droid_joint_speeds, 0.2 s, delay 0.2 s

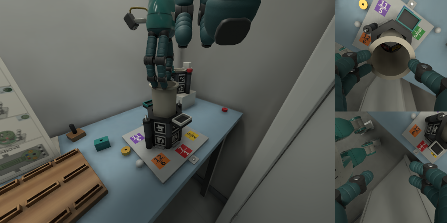R joints 105 51 -62 130 111 -94 120, 277 -67 290, -1 -1 -100, 96 -28 0, 53, tips 0 -35 145, 12 35 147, -12 34 146. L joints 106 19 -77 68 -82 88 41, 477 -83 206, -1 -1 -100, 87 -50 -1, 54, tips 0 34 145, 12 -37 146, -12 -37 147. Torso joints 476. Base. Head -14 30. Camera 196 -22 274, 84 -21 -50, -24 -97 0

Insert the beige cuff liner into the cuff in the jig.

[0.00, 0.00, 0.00, 0.00, 0.00, 0.00, 0.00, 0.58, 0.000, 0.000, 0.000, 0.000, 0.000, 0.000, 0.000, 0.000, 0.000, -0.04, -0.01, -0.02, 0.00, -0.03, -0.04, 0.00, 0.69, 0.000, 0.000, 0.000, 0.000, 0.000, 0.000, 0.000, 0.000, 0.000, 0.000, 0.000, 0.000, 0.00, 0.00, 0.00]
